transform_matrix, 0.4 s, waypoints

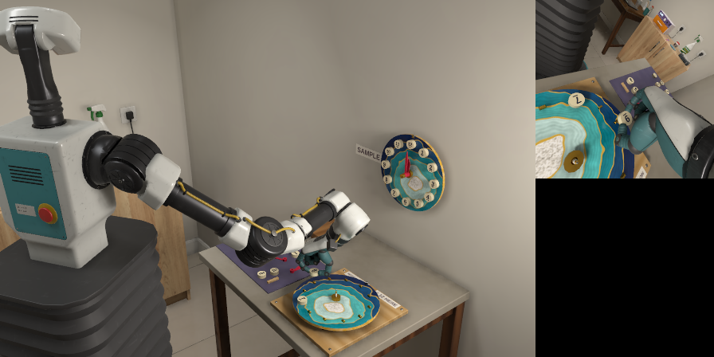R 379 -480 868, 0 0 -100, 15 99 0, 12, tips 17 28 106, 17 65 108, 7 45 63, -10 43 56, -22 42 51. Base. Camera -821 -797 1729, 85 32 -41, 34 -94 -4
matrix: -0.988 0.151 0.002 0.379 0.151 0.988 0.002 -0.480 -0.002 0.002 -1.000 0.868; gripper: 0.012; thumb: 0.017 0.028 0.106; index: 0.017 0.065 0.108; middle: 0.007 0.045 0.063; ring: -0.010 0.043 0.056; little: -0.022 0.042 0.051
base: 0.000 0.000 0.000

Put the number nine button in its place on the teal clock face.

matrix: -0.995 0.103 0.001 0.378 0.103 0.995 0.006 -0.478 0.000 0.006 -1.000 0.840; gripper: 0.000; thumb: 0.018 0.039 0.102; index: 0.020 0.053 0.103; ring: -0.010 0.044 0.055; little: -0.021 0.040 0.053
